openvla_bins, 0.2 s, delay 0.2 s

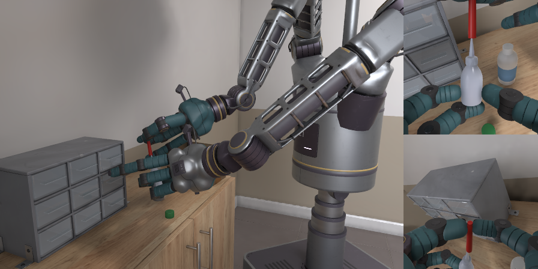R -182 16 977, -90 40 -18, -9 24 97, 4, tips 0 -19 208, 37 130 230, 0 13 210, -37 130 230. L -141 145 943, -72 31 62, 66 6 75, 30, tips 0 32 208, 37 -130 229, 0 -27 210, -37 13 219. Camera 442, 0 -98 -21

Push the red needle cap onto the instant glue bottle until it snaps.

129 129 127 128 128 128 0 128 128 128 128 128 128 128 128 128 128 128 128 128 128 128 128 128 128 19 128 128 128 128 128 128 128 128 128 128 128 128
